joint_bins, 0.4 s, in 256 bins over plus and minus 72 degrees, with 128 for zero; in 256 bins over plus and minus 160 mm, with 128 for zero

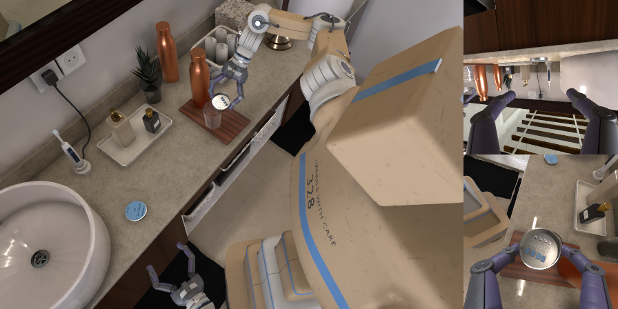R joints -55 58 58 92 -73 11 99, 220 -566 158, 44 31 -84, 78 -60 18, 62, tips 0 -40 146, 0 38 147. L joints 32 8 -82 50 15 24 -48, 447 -60 79, 51 -85 -14, 86 51 0, 86, tips 0 52 146, 0 -51 147. Torso joints 581. Camera 321 176 1045, -10 -50 -86, -99 14 3

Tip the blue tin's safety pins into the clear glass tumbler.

127 139 123 123 132 128 106 95 128 128 128 128 128 128 128 128 128 128 128 128 128 174 128 128 128 128 128 128 128
